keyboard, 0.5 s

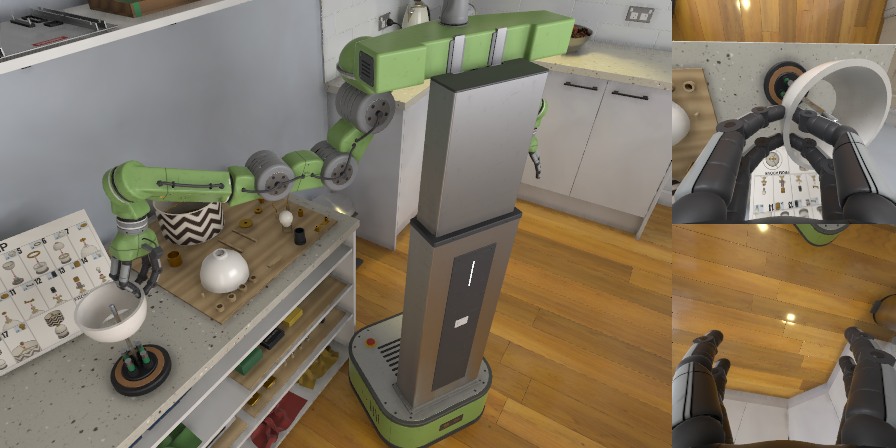R 666 928 1520, 0 100 0, -94 0 34, 126, tips 18 -74 147, 18 74 147, -18 74 147, -18 -74 147. L -463 735 737, -14 97 -19, -59 -24 -77, 0, tips 18 10 146, 18 -5 145, -18 -6 146, -18 10 146. Base. Camera 1734, -2 61 79, 100 3 0

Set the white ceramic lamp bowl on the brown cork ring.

L> f78 middle 0 0 1 ring 0 0 -1
